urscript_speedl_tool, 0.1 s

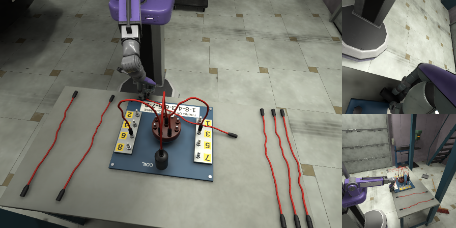R -120 807 675, -6 91 -40, 55 37 75, 9, tips 15 35 122, 23 60 122, 6 58 124, -9 30 73, -17 31 64. Base. Camera 823, 2 82 57, 100 -2 0

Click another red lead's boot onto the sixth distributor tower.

speedl(in_tool([-0.016, -0.081, -0.011, -0.52, 0.19, -0.25]), a=5)
rq_move(255)
set_thumb([0.001, 0.019, -0.006])
set_index([-0.005, -0.017, -0.006])
set_middle([0.000, -0.013, -0.004])
set_ring([0.000, 0.000, 0.000])
set_little([0.000, 0.000, 0.000])
set_base([0.000, 0.000, 0.00])
